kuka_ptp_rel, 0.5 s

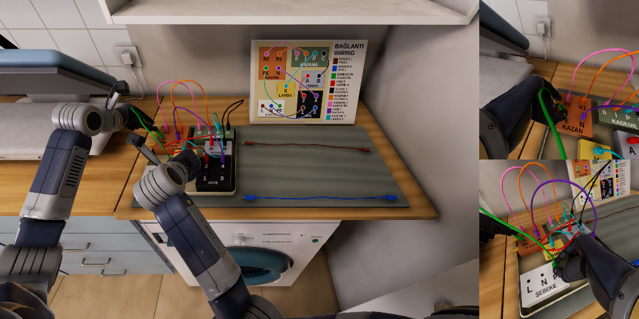R joints -72 43 28 78 -52 -74 93, 510 188 981, 40 52 -76, 77 -64 -4, 0, tips 12 35 124, 17 55 126, 7 45 63, -10 43 56, -22 42 51. L joints 49 52 -49 85 42 -66 52, 647 277 1020, 32 -53 -79, -86 -50 -2, 12, tips 15 -28 124, 15 -66 126, 6 -44 74, -10 -40 66, -21 -39 60. Torso joints 595. Base. Head 0 48. Camera 111 2 1454, 67 0 -75, 0 -100 0

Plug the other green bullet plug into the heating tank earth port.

R: PTP_REL {A1 -0.02, A2 0.07, A3 -0.10, A4 0.47, A5 -0.03, A6 -0.16, A7 -0.16}
L: PTP_REL {A1 0.02, A2 -0.01, A3 -0.01, A4 0.11, A5 -0.04, A6 -0.06, A7 0.06}
L: GRIP(12.0)
